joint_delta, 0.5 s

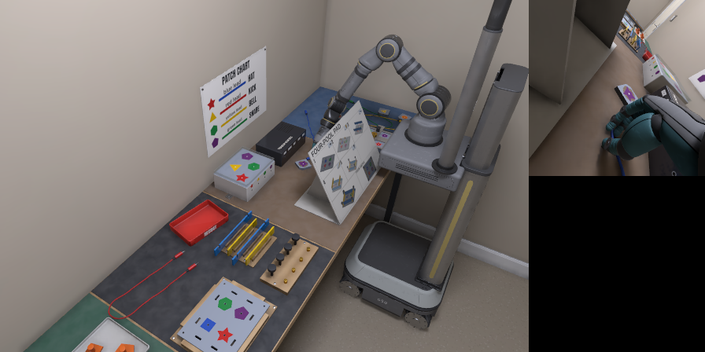R joints 4 44 13 111 67 28 -132, 438 157 12, 0 0 -100, 25 97 0, 11, tips 13 27 104, 20 49 105, 5 52 105. Torso joints 578. Base. Camera -134 1510 1093, 41 -65 -64, -85 -53 -1

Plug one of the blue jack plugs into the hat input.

R477463481479415575529512t500496500i499510500m500505500 B500500500
